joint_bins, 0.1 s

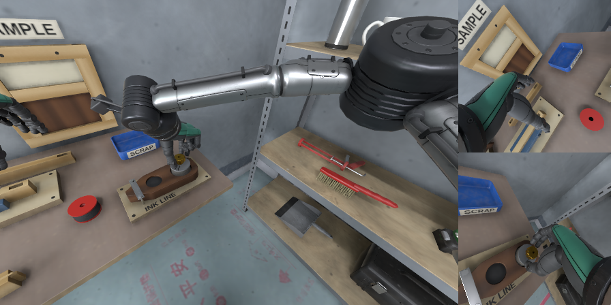R joints 127 14 -108 95 74 -86 109, 572 2 83, 0 1 -100, 88 -48 -1, 41, tips 15 19 124, 24 74 125, 7 75 126, -10 41 66, -21 40 59. L joints 99 71 -65 110 72 -78 37, 575 300 160, 0 0 -100, -100 2 0, 96, tips 15 12 123, 21 -106 124, 4 -106 125, -13 -107 122, -28 -104 102. Torso joints 131. Base. Camera 213 -23 394, 73 -23 -64, -24 -97 7

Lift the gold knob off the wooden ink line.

127 112 125 101 147 110 154 108 128 128 128 128 128 128 128 128 128 128 128 128 128 128 128 128 128 128 128 128 128 128 255 128 128 128 128 128 128 128 128 128 128 128 128 128 128 128 128 128 128 128
